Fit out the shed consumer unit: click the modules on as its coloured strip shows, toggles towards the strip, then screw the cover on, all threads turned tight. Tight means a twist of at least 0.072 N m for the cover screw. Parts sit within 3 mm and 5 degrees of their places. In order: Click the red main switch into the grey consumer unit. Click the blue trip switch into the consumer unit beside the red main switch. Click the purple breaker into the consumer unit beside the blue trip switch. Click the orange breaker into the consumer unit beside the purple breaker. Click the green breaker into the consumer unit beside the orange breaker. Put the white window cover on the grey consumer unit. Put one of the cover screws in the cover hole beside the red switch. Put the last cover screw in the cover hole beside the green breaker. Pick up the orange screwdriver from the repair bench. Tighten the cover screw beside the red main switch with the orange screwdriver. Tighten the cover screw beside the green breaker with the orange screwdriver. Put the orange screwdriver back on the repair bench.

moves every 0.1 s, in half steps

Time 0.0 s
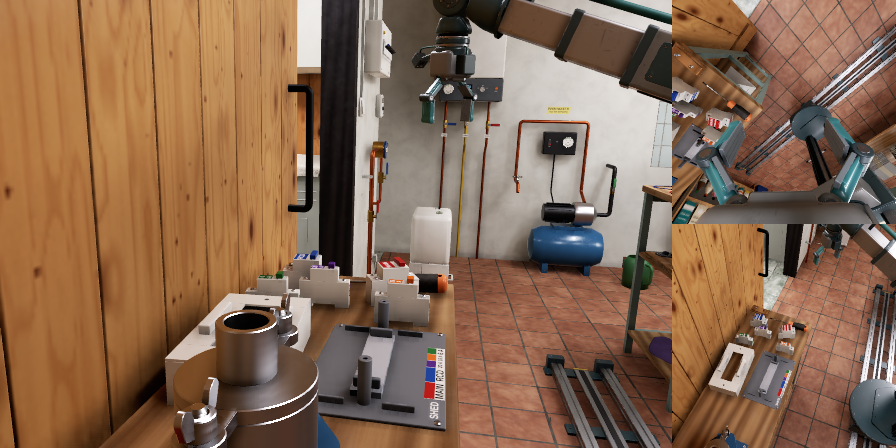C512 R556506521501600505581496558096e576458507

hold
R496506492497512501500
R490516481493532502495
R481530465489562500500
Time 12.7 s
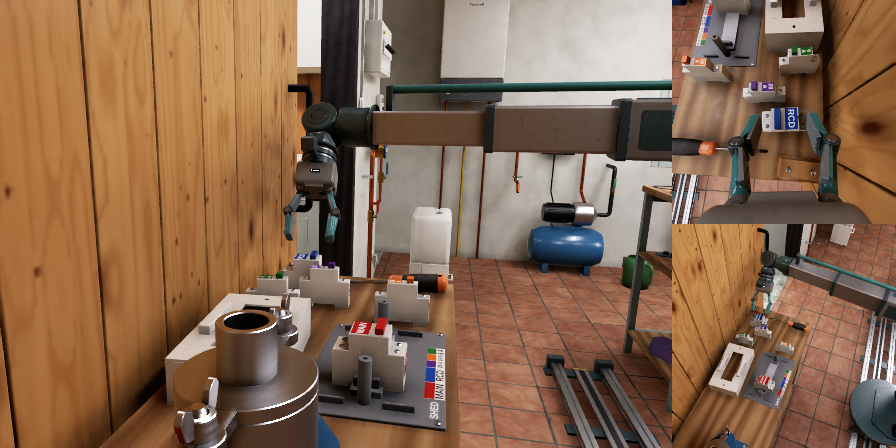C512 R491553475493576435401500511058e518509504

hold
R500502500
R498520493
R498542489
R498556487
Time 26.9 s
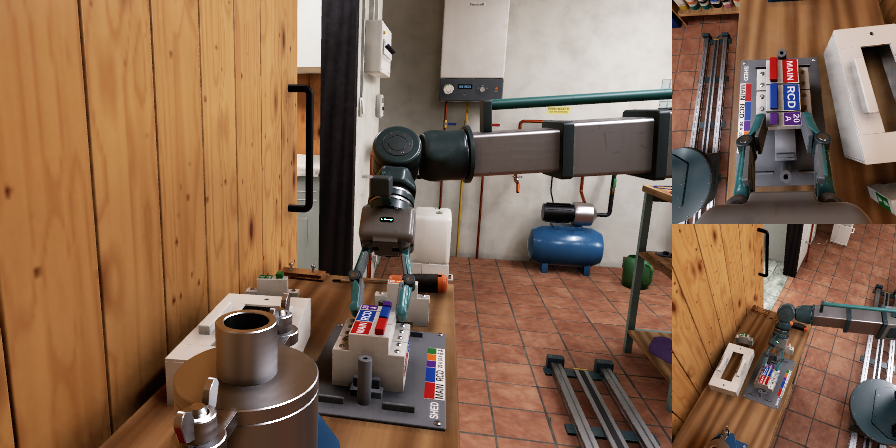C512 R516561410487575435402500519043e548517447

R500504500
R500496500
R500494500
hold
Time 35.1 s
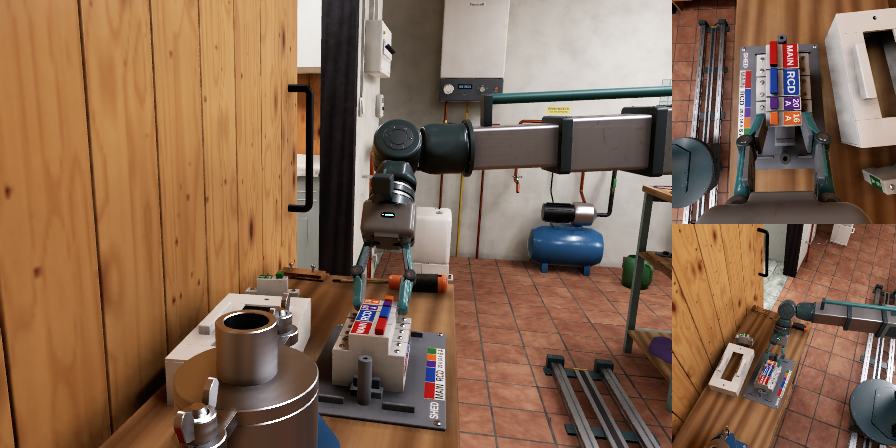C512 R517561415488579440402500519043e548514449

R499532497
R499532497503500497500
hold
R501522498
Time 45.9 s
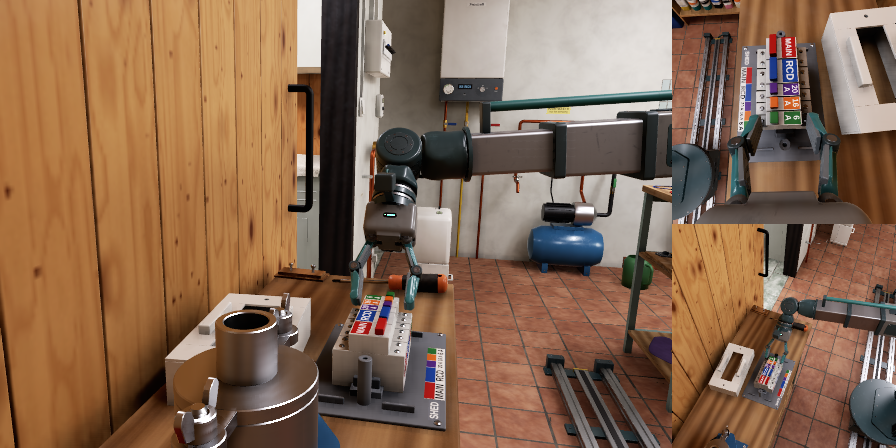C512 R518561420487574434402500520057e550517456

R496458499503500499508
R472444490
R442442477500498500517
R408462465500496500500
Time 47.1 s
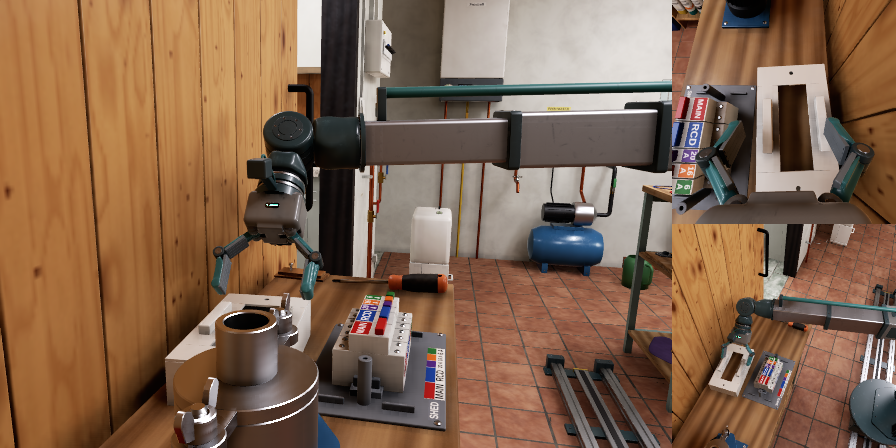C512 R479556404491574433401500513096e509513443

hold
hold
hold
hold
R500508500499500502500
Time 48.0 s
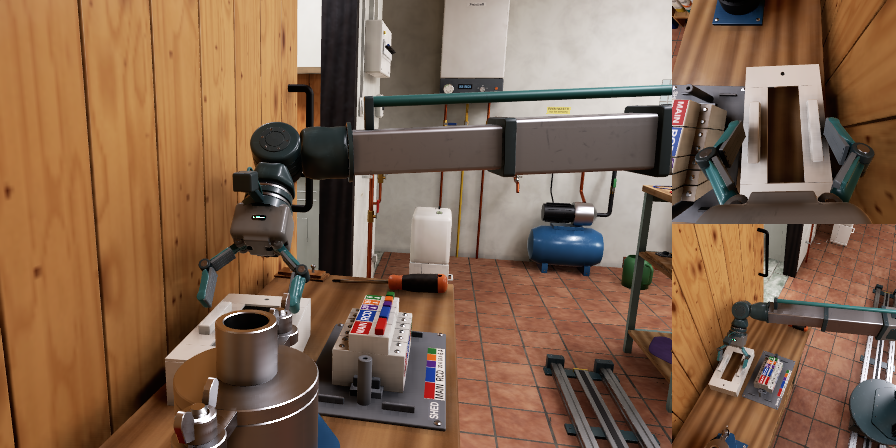C512 R476560403491574433401500513096e506516442

R500522500
R500516500
R500510500
hold
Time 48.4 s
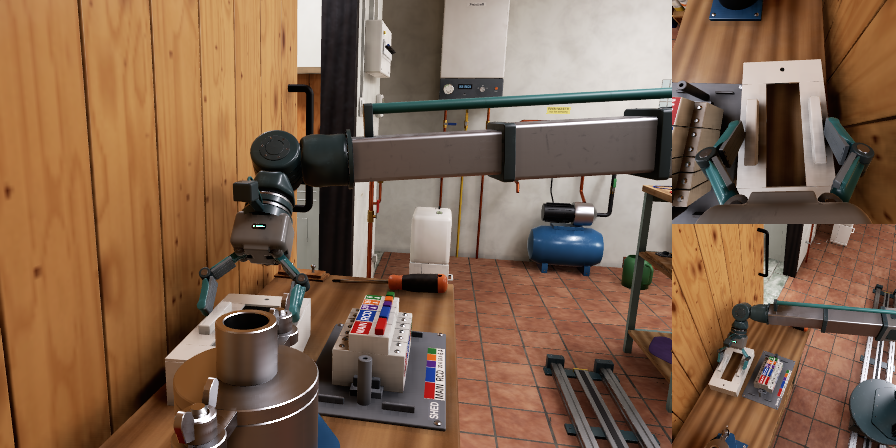C512 R476562403491574433401500513096e506518442

hold
hold
R500500500502500501486
hold
hold
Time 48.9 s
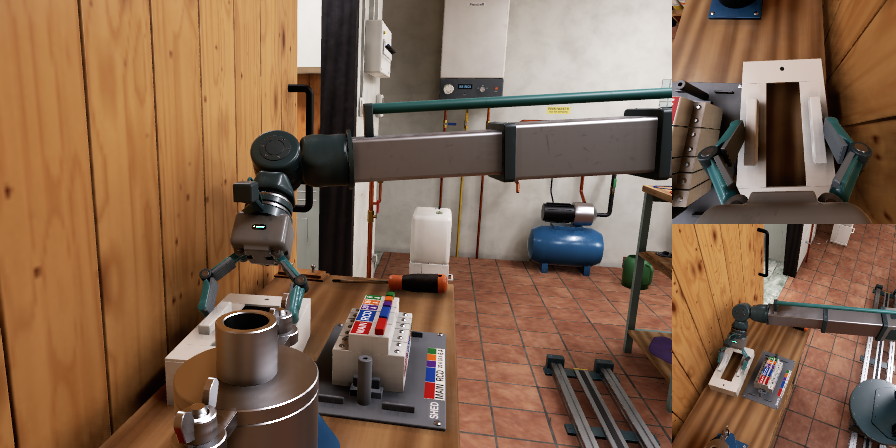C512 R476562403491574434401499513094e506518441

hold
hold
hold
hold
hold
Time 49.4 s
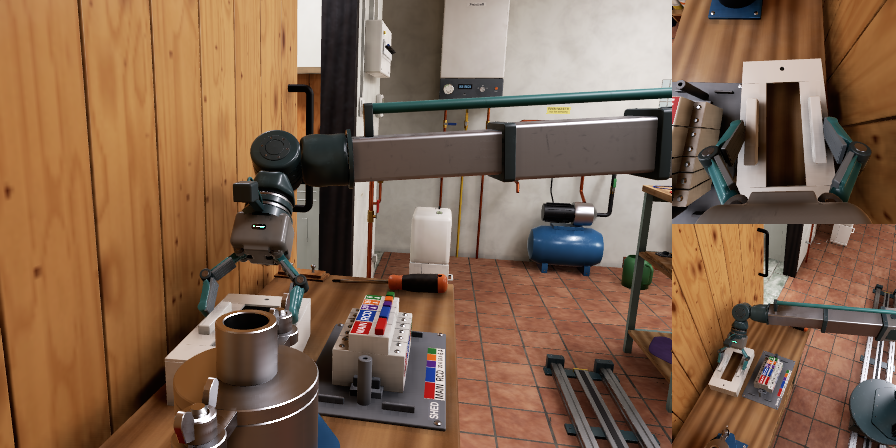C512 R476562403491574434401500513093e506518441

R500476500
R500450500
R500410500
R502382501
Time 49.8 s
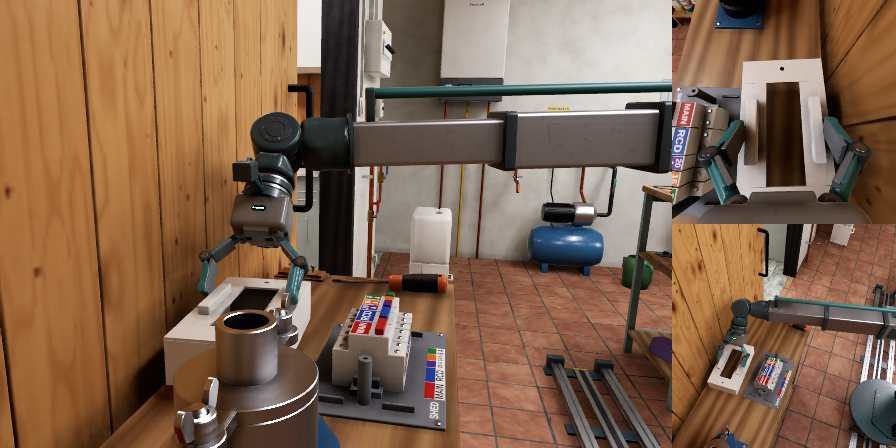C512 R476556403491575434401499513093e506513441

R508362501
R522360499498502499500
R556380499
R590406498498504499500
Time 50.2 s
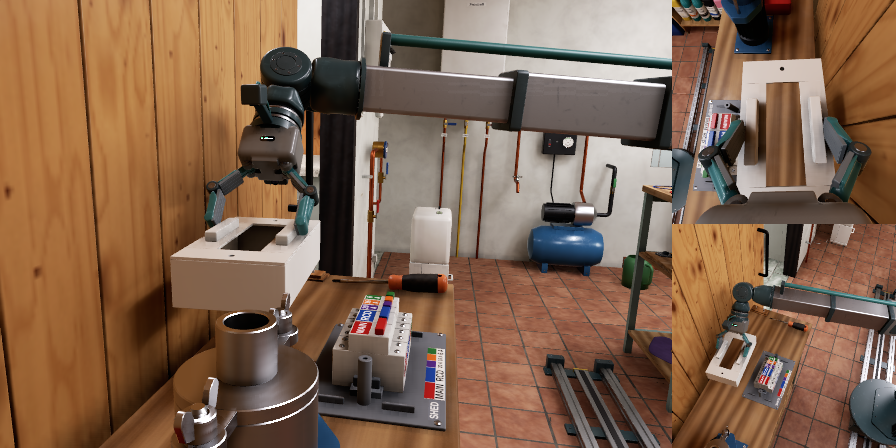C512 R479535403491575434401500514093e509494441

R621438499500506500500
R637460498500506500500
R643484498500506500500
R639506497500506500500
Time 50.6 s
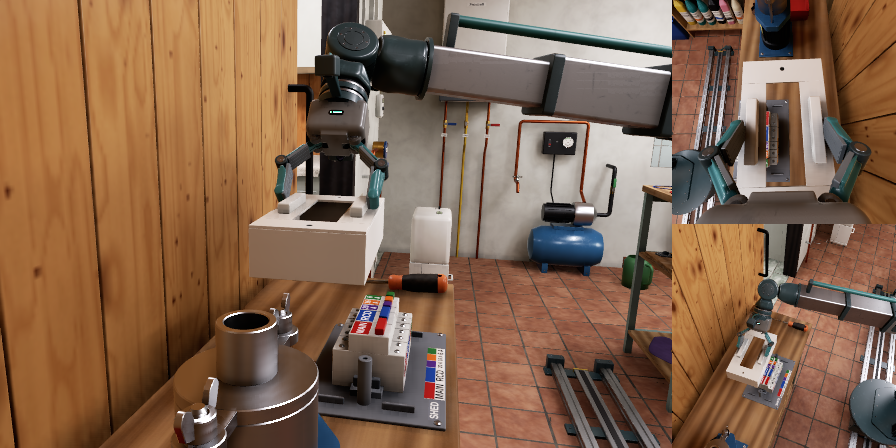C512 R502527403488575434402499517093e530487441

R611548498
R575590499500504500500
R539622499
R515630501
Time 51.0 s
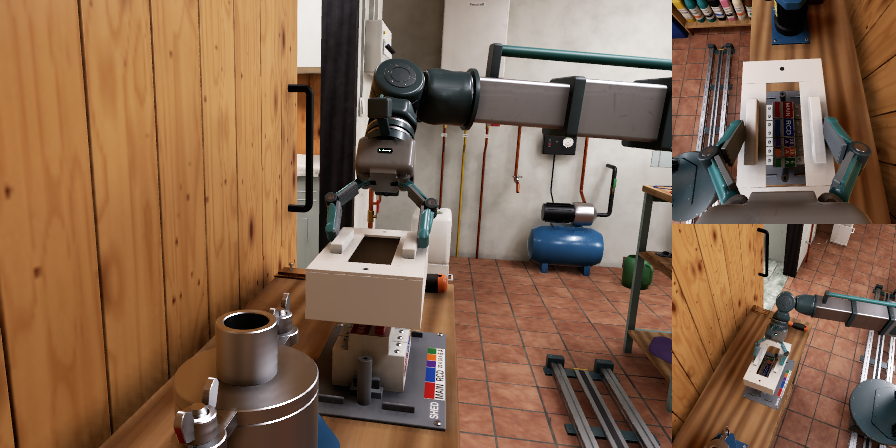C512 R514541403487574434402499519093e546497441

R506612500
R502586501
R502552501
hold
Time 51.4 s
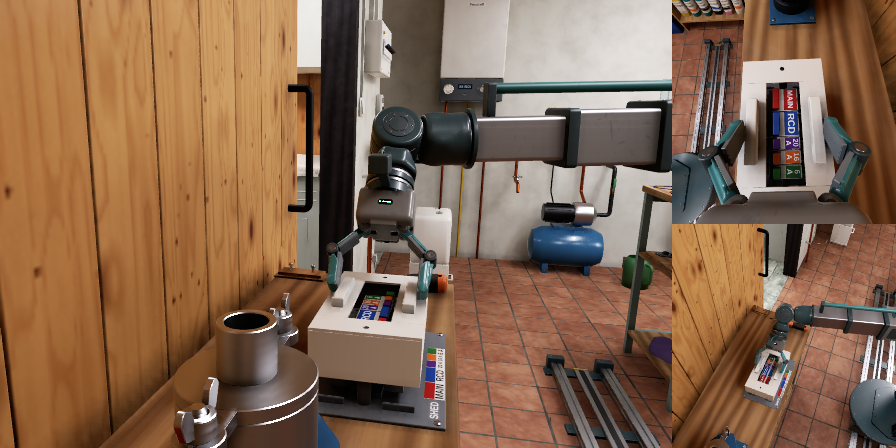C512 R514554403487574435402499519093e547510441

R500508500
hold
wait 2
R500500500
R500504500499500497500
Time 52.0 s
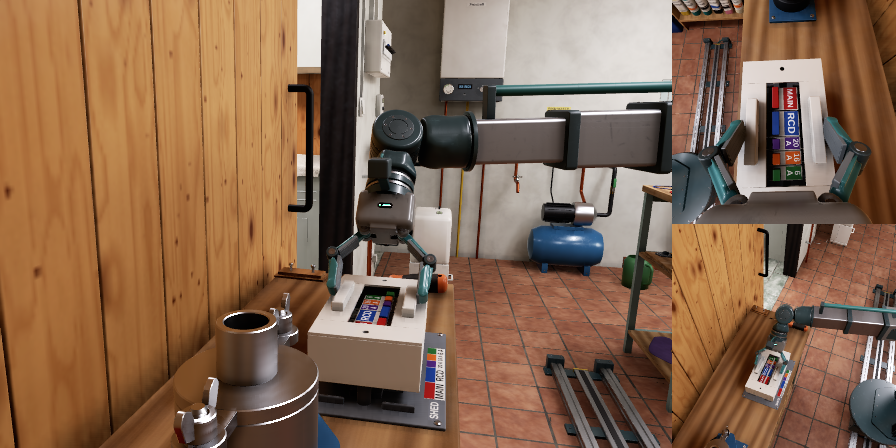C512 R514555403487575435402499519093e547511441

R500508500
R500512500
R500514500
R500514500
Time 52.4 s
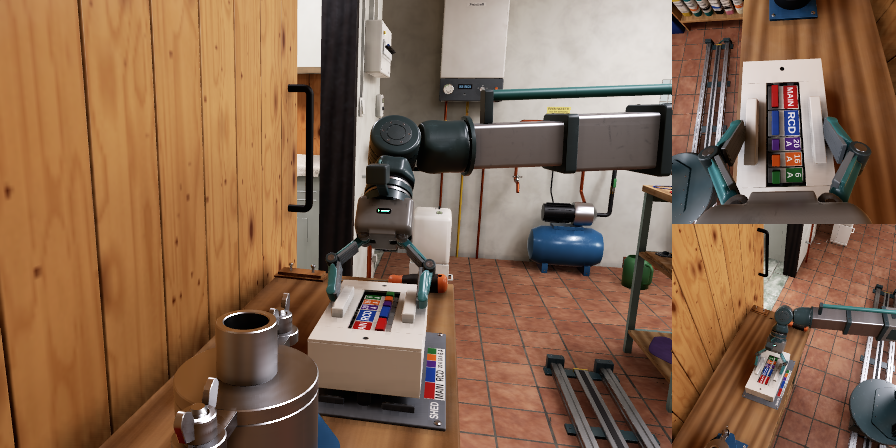C512 R514557403487574434402501519093e546513441

R500514500
R500514500
R500514500
R500514500
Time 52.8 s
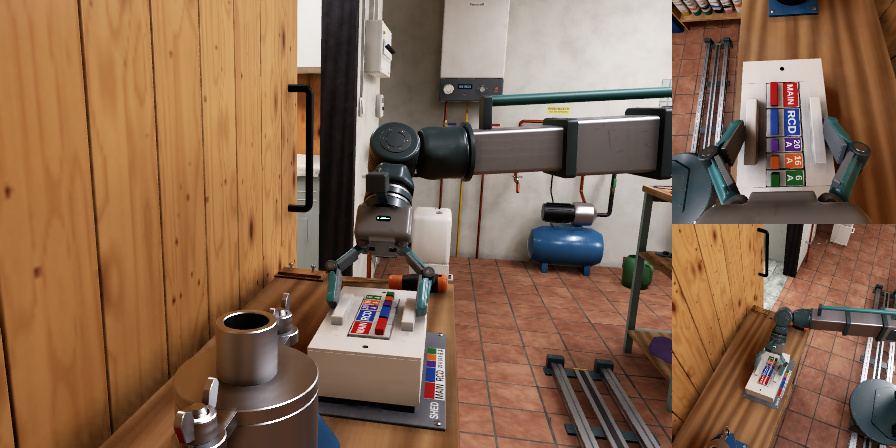C512 R514559403487574434402501519093e546515441

R500514500
R500512500
R500510500
hold
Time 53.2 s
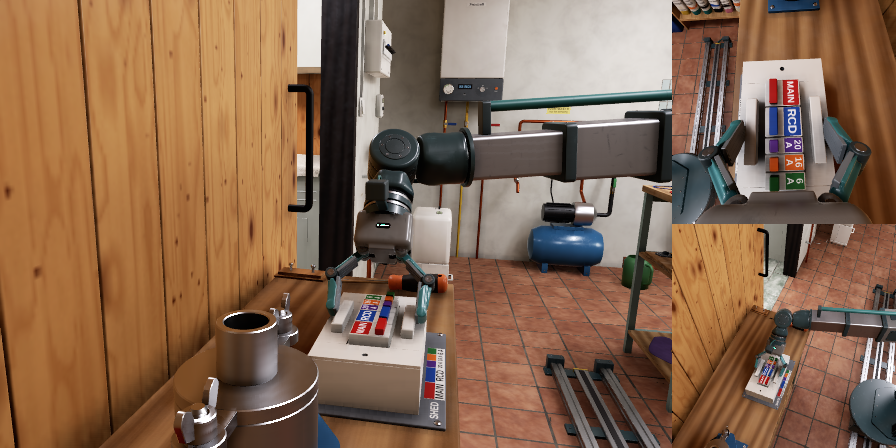C512 R514561403487574434402501519093e546517441

hold
hold
R500502500500500500510
hold
R499488502502498501500
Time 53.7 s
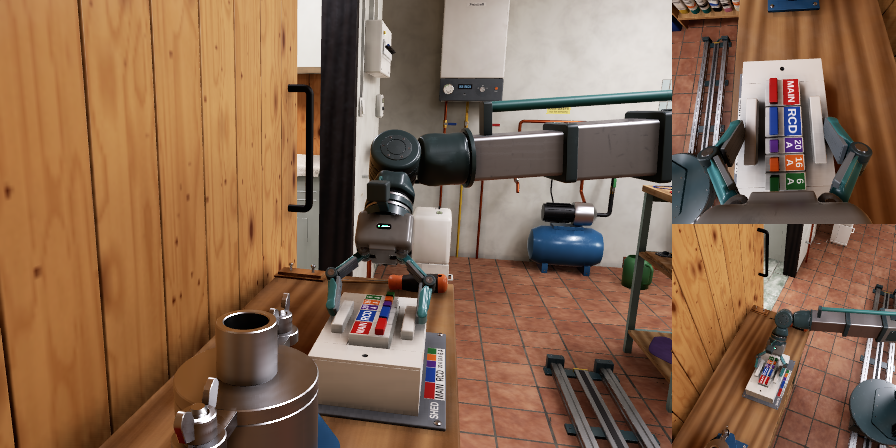C512 R514561403487574434402500519094e547517441

R499466502503494503500
R498440512509486510496
R494422530517478519500
R487432561527466527487
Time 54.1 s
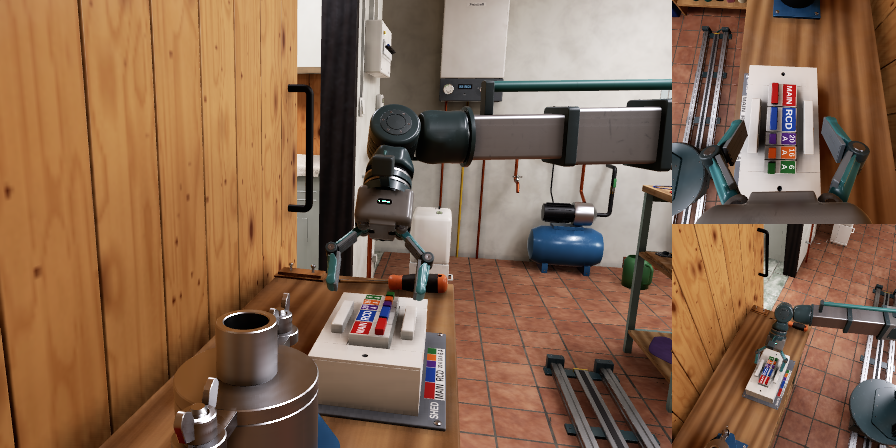C512 R514552405487577438401493511091e546510441

R476464597533458531500
R470500625539450533485
R465522638540446531500
R466528643540444529485
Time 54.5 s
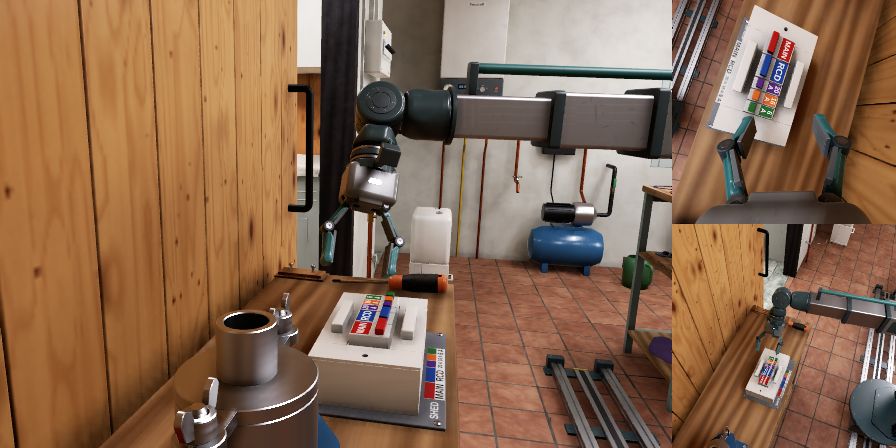C512 R509551424487586451405475481071e542503450

R465530645542442526500
R465530645541440523485
R465530645540438519500
R467530645540438514485
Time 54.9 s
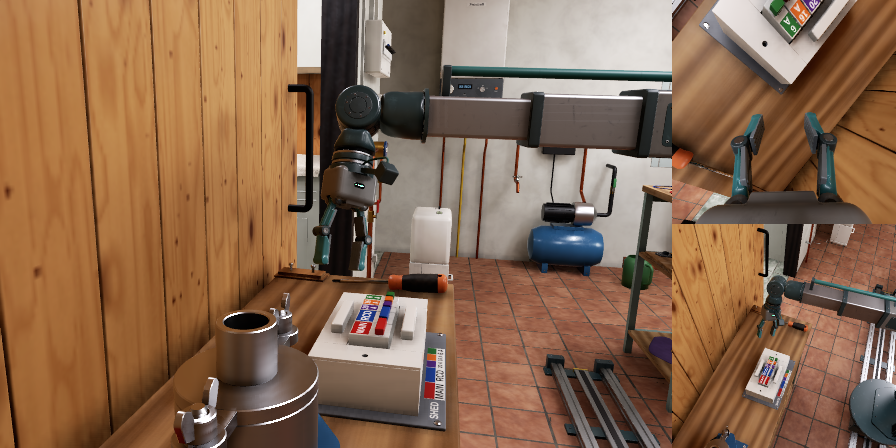C512 R503556447489594467421472446051e535503462

R467530645539438510500
R465530645538436507486
R465528645537436503500
R466528641534436500487
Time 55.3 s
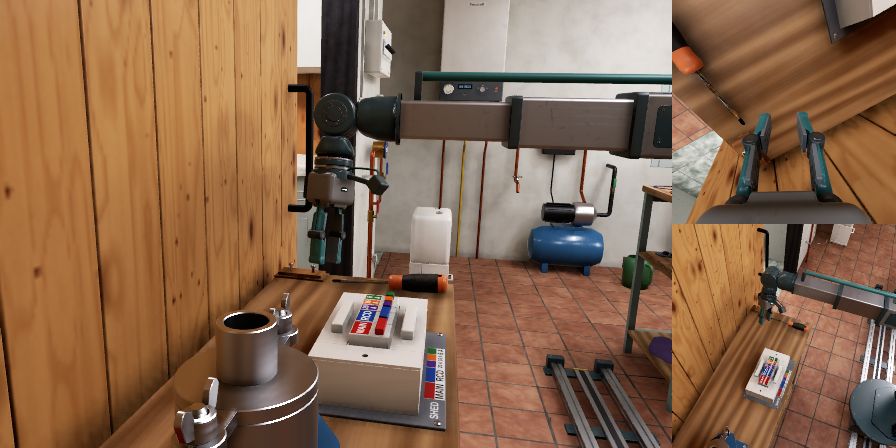C512 R497561471494598484446483418032e526505474

R469528640533438497500
R471526623527444495492
R477520600524454494500
R485512567517468495500
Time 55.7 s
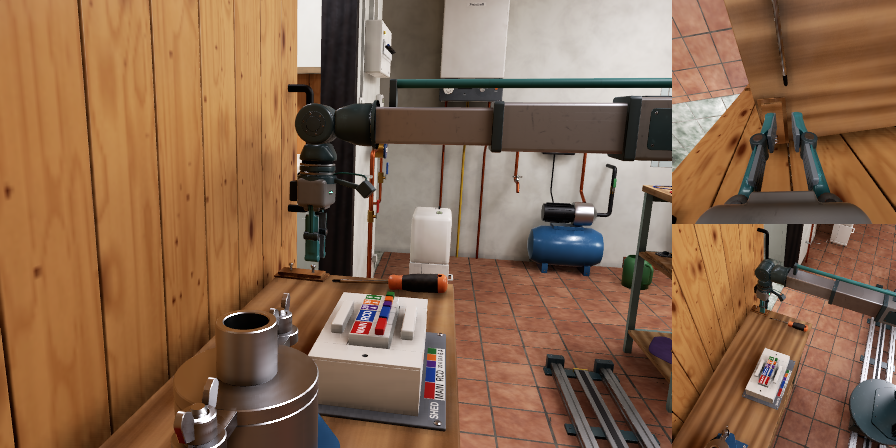C512 R492565490499600497473497404020e518507485

R493506536
hold
hold
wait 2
R497510501
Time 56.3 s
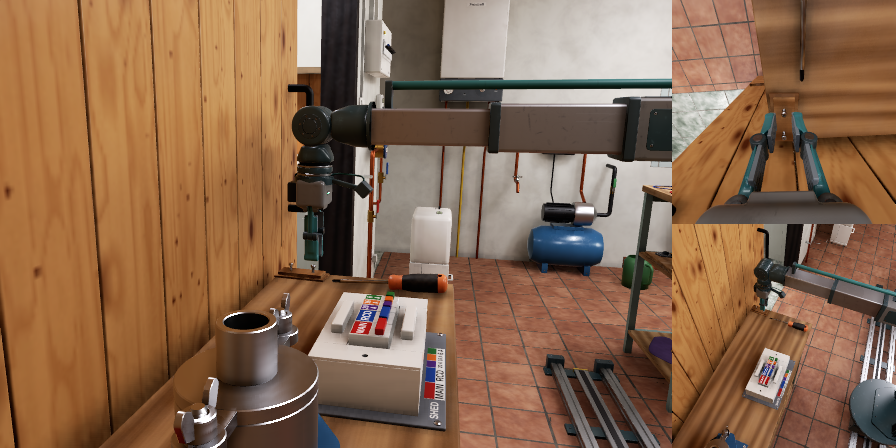C512 R492565493500600500478500402020e516508487

R497522501
R497528501
R498528499
R500520500
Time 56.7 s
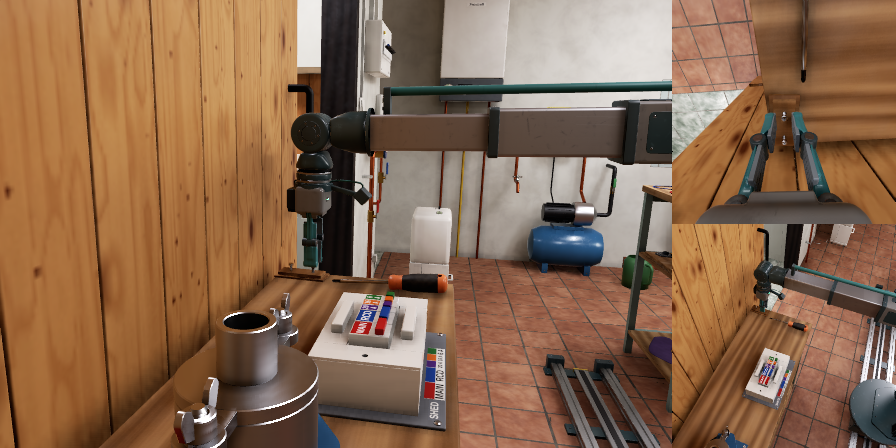C512 R491568493500600500478500402020e516511487

hold
R500504500
R500500500498500499480
hold
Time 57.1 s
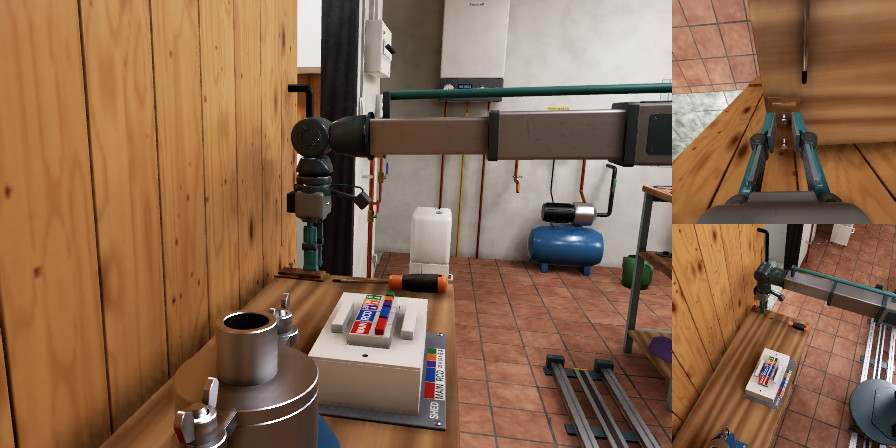C512 R491570493500600500478500403020e516512487

hold
hold
hold
hold
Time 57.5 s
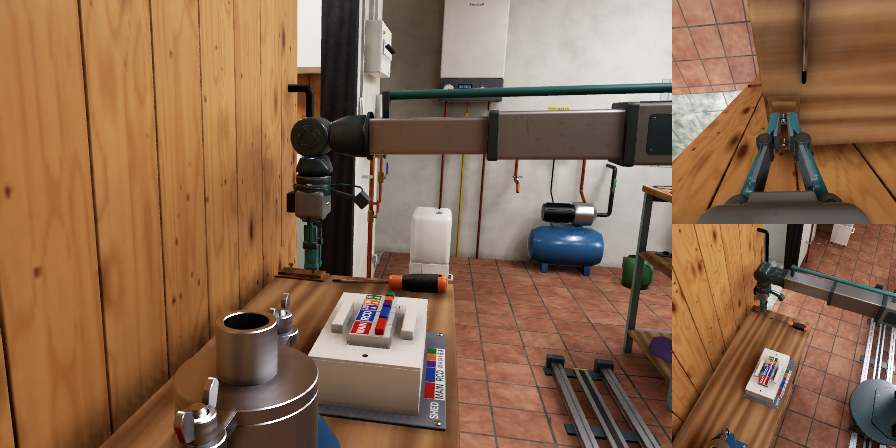C512 R491570493500600499478499403008e516512487

hold
hold
hold
hold
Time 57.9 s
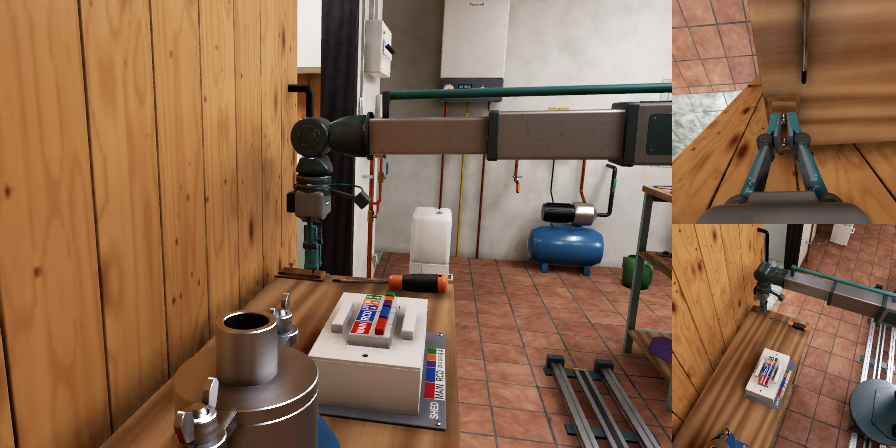C512 R491570493500600499478499403008e516512487

R501476498500490500500
R500452494500474500500
R505426470500446500500
R509416439500418500500
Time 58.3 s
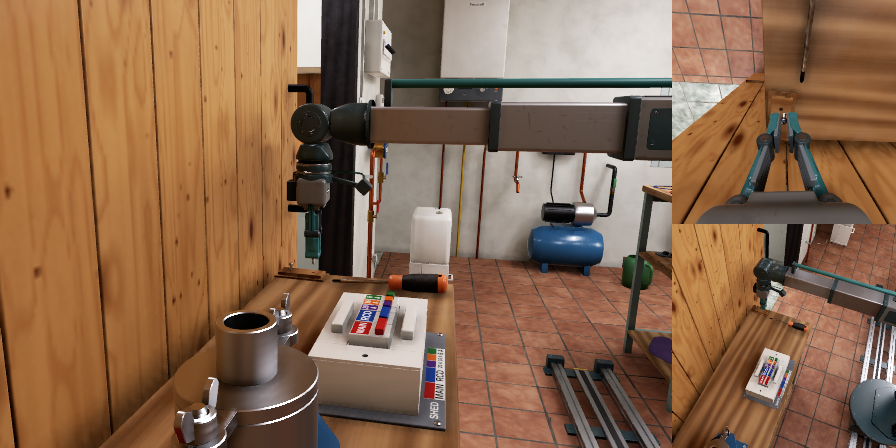C512 R492563491500600499495499400008e516507486

R516430404500398500500
R519454375502388501500
R523474359500386500500
R523486353500384500500
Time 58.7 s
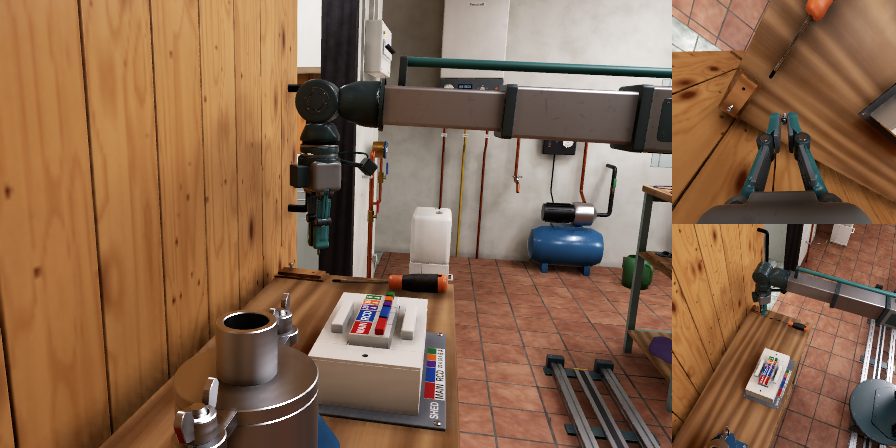C512 R495555471500600500553500415008e519499471

R523488353500384500500
R523490353500384500500
R524488351498384499500
R524488351498384499500
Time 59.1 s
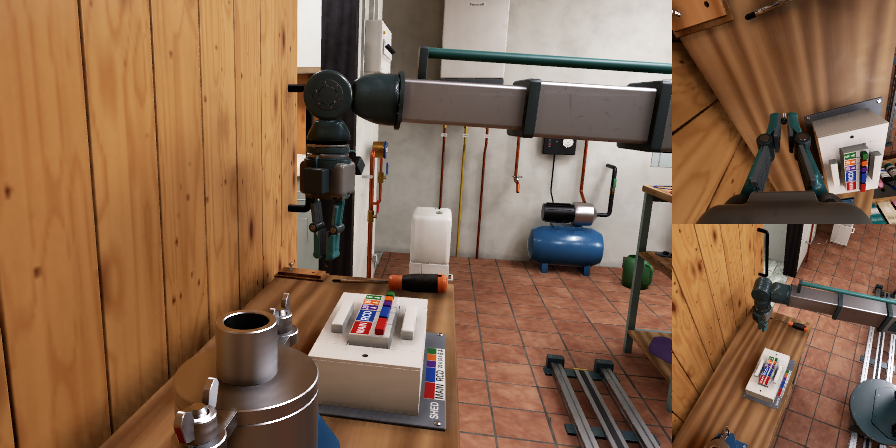C512 R498553451500600501590500456008e523498450

R524488351498384499500
R523490353500386500500
R523490353500386500500
R523490353500386500500
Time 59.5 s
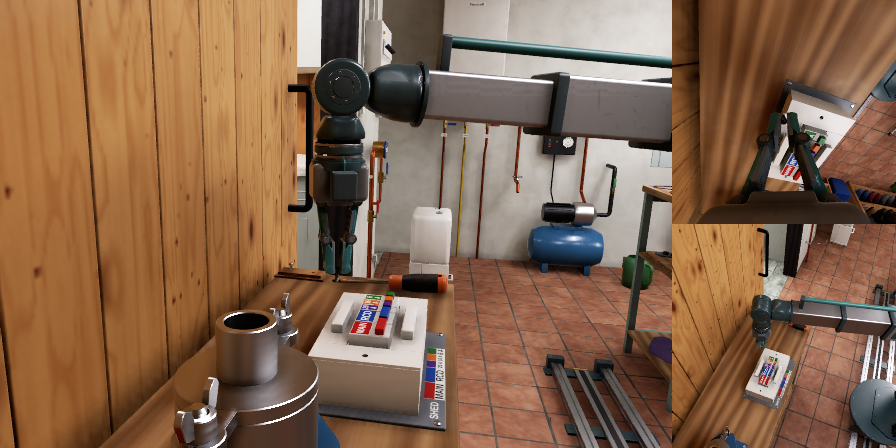C512 R503551424500600501597500526008e527496429

R524490351498384499500
R524490351498384499500
R524490351498384499500
R522490355498384499500
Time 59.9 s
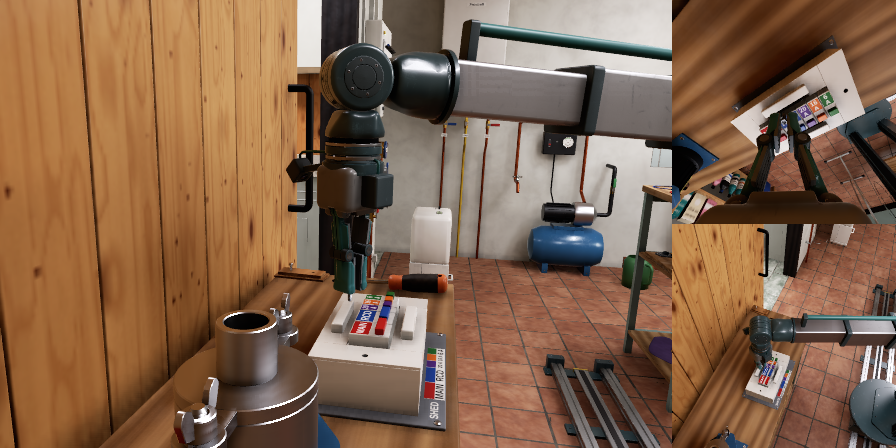C512 R507550400500600500562500579008e531494409

R521500365500382500500
R519514383500382500500
R513530422500396500500
R507536458498418499500
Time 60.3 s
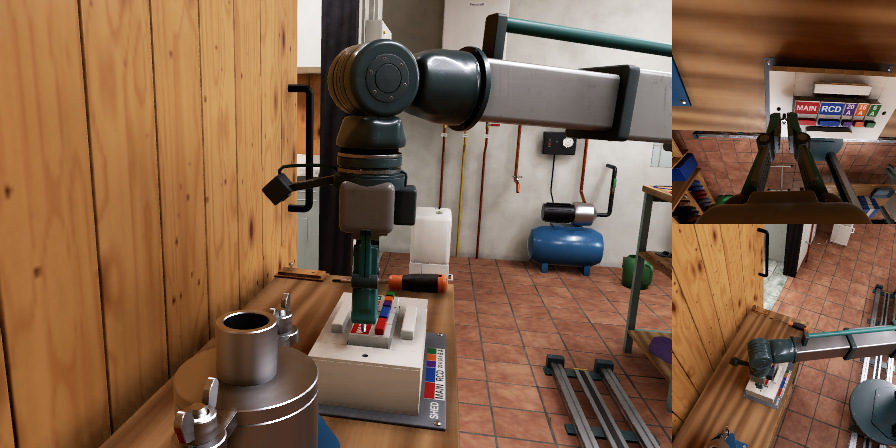C512 R510551384500600501510499599008e533496392

R502530484498448499500
hold
R501506498
hold
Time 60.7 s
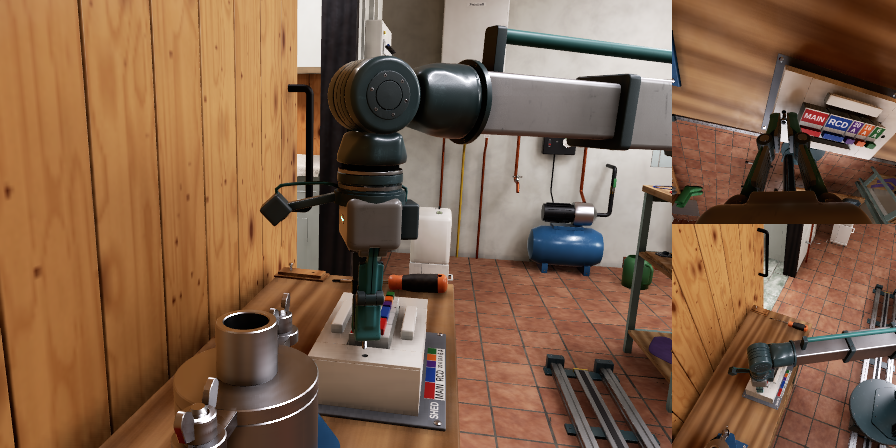C512 R510555382500600500488500599008e533499390

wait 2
R500502500
R500504500
R500508500
R500512500
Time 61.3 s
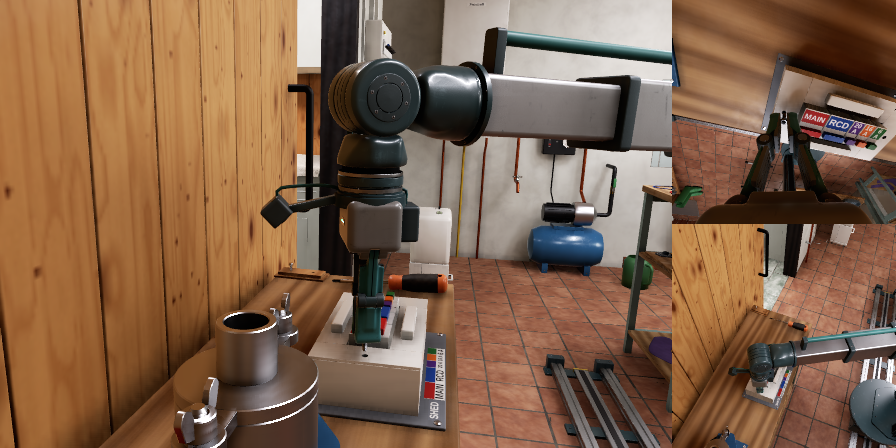C512 R510556382500600500488500599008e534499390

R500514500
R500514500
R500514500
R500514500
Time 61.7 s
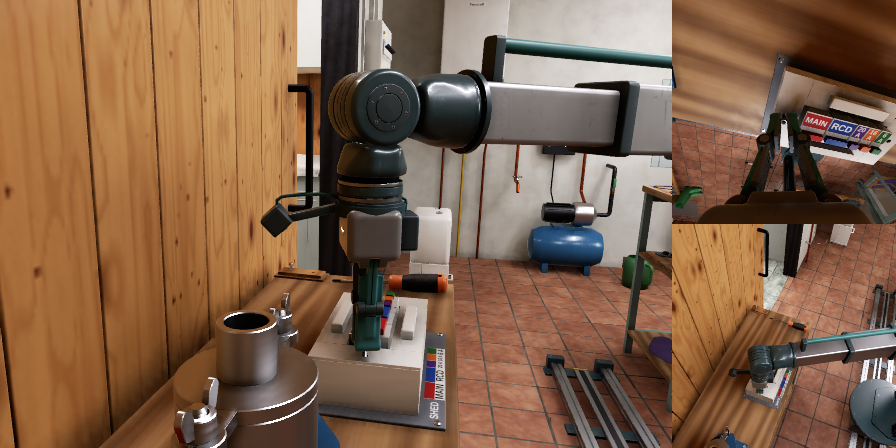C512 R510558382500600500488500599008e534501390

R500514500
R500512500
R500508500
R500506500
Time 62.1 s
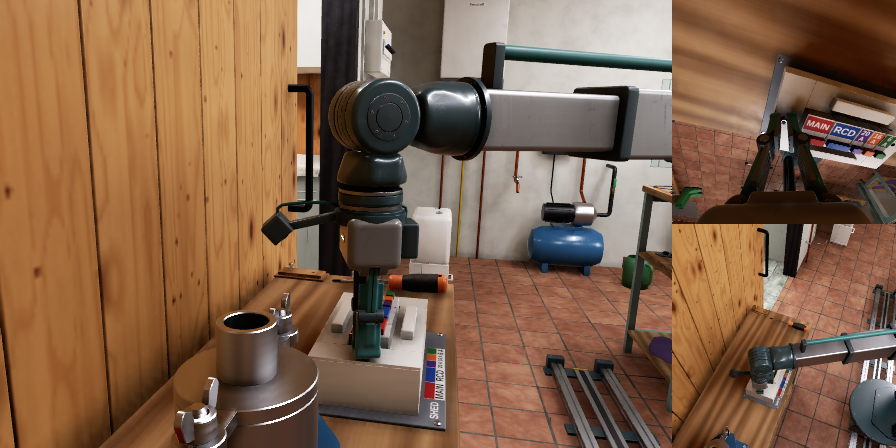C512 R510560382500600500488500599008e534503390

R500504500
hold
hold
hold
R500504500500546500500
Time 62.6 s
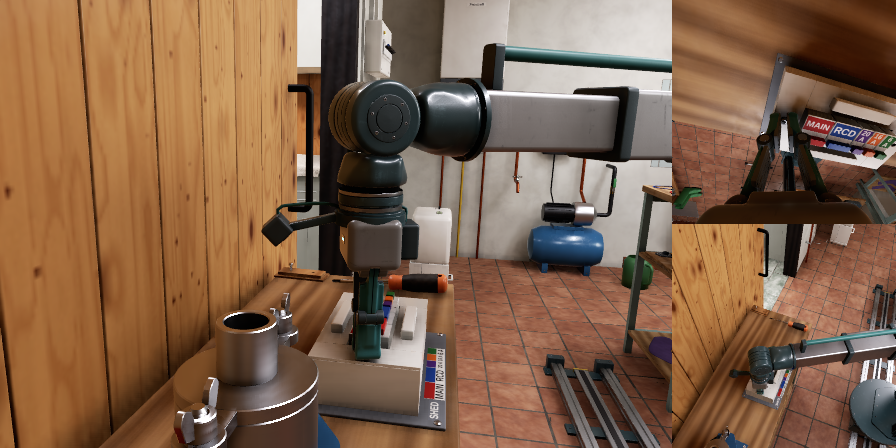C512 R510560382500600500488500599008e534503390

R499504497500592500500
R499504497500630500500
R498504499500644500500
R498504499500650500500
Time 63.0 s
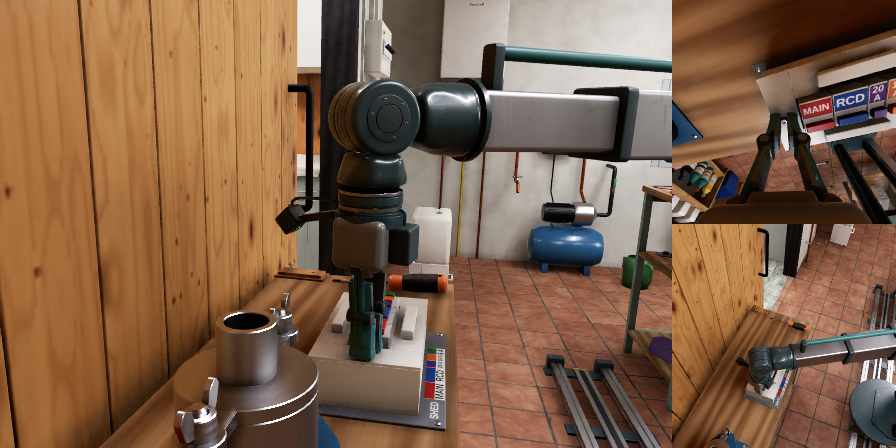C512 R510560382500600500552500585008e534503390

R498504499500652500500
R498504499500652500500
R498504499500652500500
R498504499502652501500
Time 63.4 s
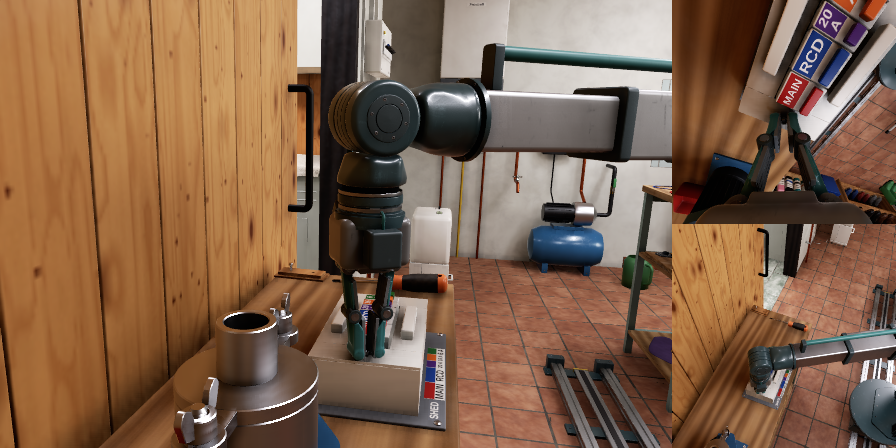C512 R510560382500600500598500519008e534503390

R498504499500654500500
R498504499500654500500
R498504499500654500500
R500504500500652500500
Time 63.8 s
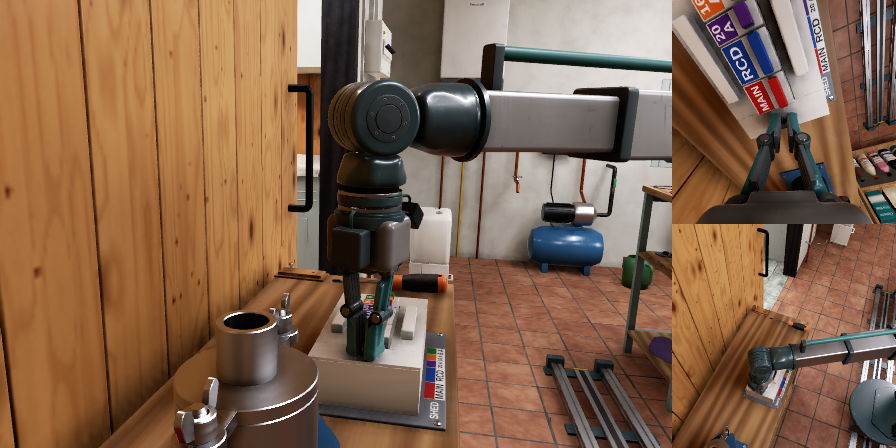C512 R510560382500600500580500440008e534503390

R500504500500652500500
R500504500500652500500
R500504500500652500500
R500504500500652500500
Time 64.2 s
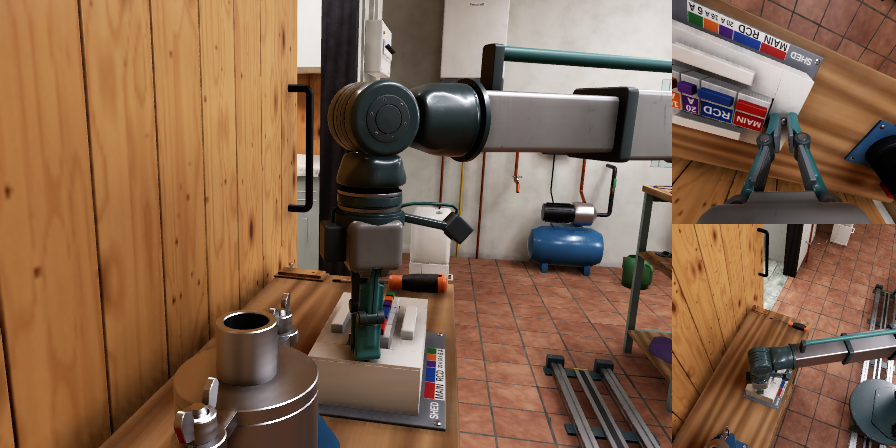C512 R510560382500600500510500400008e534503390

R500504500500652500500
R500504500500654500500
R500504500500654500500
R500504500500654500500
